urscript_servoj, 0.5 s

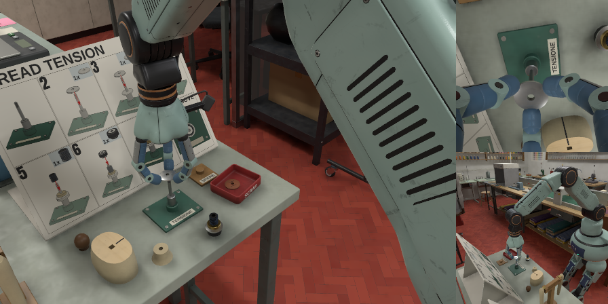R joints -2 37 83 0 53 -152, 566 19 95, 1 0 -100, -90 44 -1, 26, tips 0 -21 146, 17 10 146, -19 11 146. Torso joints 286. Base. Camera 35 195 527, 71 -40 -58, -50 -87 -1
servoj([-0.0315, 0.6452, 1.4444, -0.0003, 0.9177, -2.6548])
rq_move(209)
set_thumb([0.000, -0.021, 0.146])
set_index([0.017, 0.010, 0.146])
set_middle([-0.019, 0.011, 0.146])
set_torso([0.286])
set_base([0.000, 0.000, 0.0000])

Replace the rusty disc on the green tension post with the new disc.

servoj([-0.0317, 0.6558, 1.4478, -0.0003, 0.9034, -2.6544])
rq_move(235)
set_thumb([0.000, -0.013, 0.143])
set_index([0.008, 0.005, 0.142])
set_middle([-0.009, 0.004, 0.141])
